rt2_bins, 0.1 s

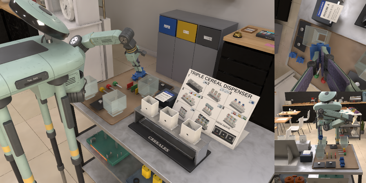R 645 -74 253, 38 0 -92, -86 -36 -36, 2. Base. Camera -250 -961 892, 59 59 -54, 71 -71 0

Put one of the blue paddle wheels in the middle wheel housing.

0 121 111 133 124 133 141 255 128 128 128
